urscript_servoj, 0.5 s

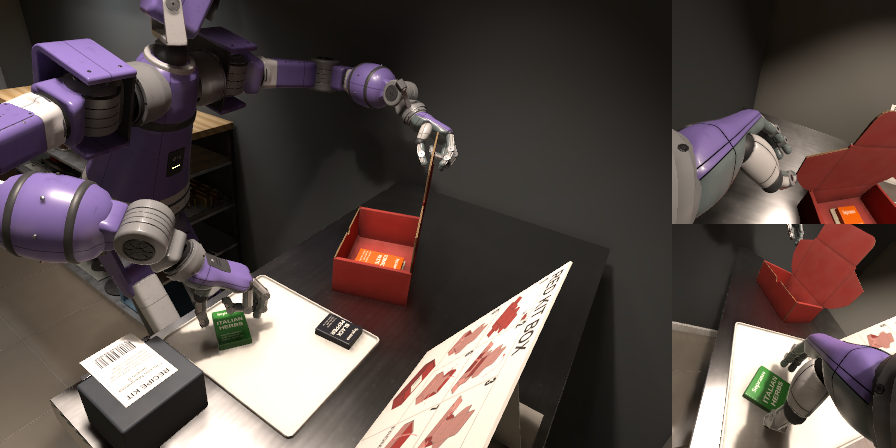R joints 92 83 -85 117 95 -42 -23, 424 -272 41, 0 1 -100, 64 76 1, 72, tips 15 3 124, 24 90 126, 7 91 126, -10 40 66. L joints 97 70 -74 95 95 -32 51, 603 263 183, 21 -74 -64, -96 -27 0, 26, tips 15 -27 124, 24 -67 125, 6 -67 125, -10 -40 66. Torso joints 457. Base. Camera 818 -703 558, -37 78 -50, 89 46 5
servoj([1.6094, 1.4477, -1.4767, 2.0369, 1.6522, -0.7347, -0.3937]) # right
rq_move(64) # right
set_thumb([0.015, 0.003, 0.124]) # right
set_index([0.024, 0.090, 0.126]) # right
set_middle([0.007, 0.091, 0.126]) # right
set_ring([-0.010, 0.040, 0.066]) # right
servoj([1.6846, 1.2287, -1.2899, 1.6561, 1.6558, -0.5625, 0.8958]) # left
rq_move(187) # left
set_thumb([0.015, -0.027, 0.124]) # left
set_index([0.024, -0.067, 0.125]) # left
set_middle([0.006, -0.067, 0.125]) # left
set_ring([-0.010, -0.040, 0.066]) # left
set_torso([0.457])
set_base([0.000, 0.000, 0.0000])

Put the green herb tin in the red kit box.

servoj([1.5580, 1.4287, -1.5005, 2.0084, 1.6283, -0.6715, -0.4163]) # right
rq_move(66) # right
set_thumb([0.015, 0.005, 0.124]) # right
set_middle([0.007, 0.089, 0.125]) # right
set_ring([-0.010, 0.040, 0.065]) # right
servoj([1.6852, 1.2275, -1.2898, 1.6552, 1.6554, -0.5634, 0.8962]) # left
set_thumb([0.015, -0.026, 0.124]) # left
